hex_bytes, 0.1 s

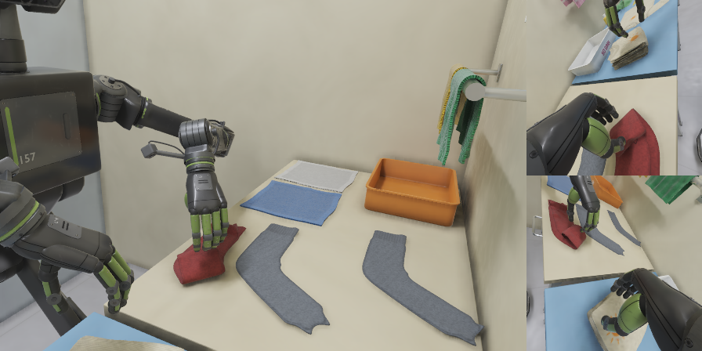R -222 349 430, 1 100 0, 93 -1 37, 48, tips 15 15 124, 21 78 126, 4 78 125, -13 79 121, -27 81 109. L -114 397 692, 0 100 -1, -31 1 95, 36, tips 15 -22 124, 21 -73 125, 4 -73 125, -13 -73 122, -28 -75 109. Base. Camera 1293, 2 34 94, 100 -5 0

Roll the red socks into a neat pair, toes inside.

8008008008008008007F38008008008008008008008008008008008008008008008057CB7F87788068019FE800800800800800800800800800800800800800800800800800800
